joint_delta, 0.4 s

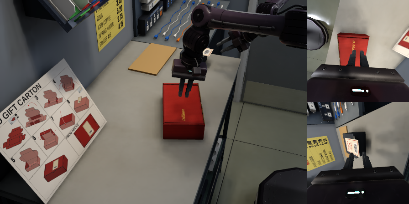R joints 88 55 -111 118 -36 -56 45, 567 -197 115, 79 -7 -61, -61 6 -79, 26. L joints 115 38 -125 72 -72 19 50, 616 326 190, 13 4 -99, 94 30 14, 12. Torso joints 764. Base. Camera 393 1298 891, 26 -76 -60, -95 -32 -1

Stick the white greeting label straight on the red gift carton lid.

R539416247430988440259500 L501498497499502502501500 B500500500
